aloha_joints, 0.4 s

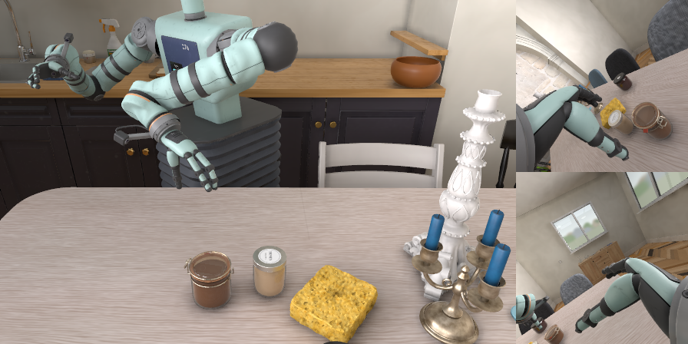R joints 38 42 -17 127 -134 50 -109, 467 -40 344, -5 98 -19, 100 6 6, 81, tips 13 -10 103, 18 89 104, 3 90 105. L joints 92 87 -96 118 123 -149 -155, 419 462 217, -3 31 -95, 10 -95 -31, 81, tips 13 10 103, 18 -90 104, 3 -89 105. Torso joints 224. Camera 807 1040 606, -62 -63 -47, -71 70 0
[1.600, 1.510, -1.673, 2.054, 2.155, -2.607, -2.698, 1.00, 0.013, 0.010, 0.103, 0.018, -0.090, 0.104, 0.003, -0.089, 0.105, 0.656, 0.730, -0.300, 2.223, -2.333, 0.879, -1.908, 1.00, 0.013, -0.010, 0.103, 0.018, 0.089, 0.104, 0.003, 0.090, 0.105, 0.224]

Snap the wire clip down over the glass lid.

done
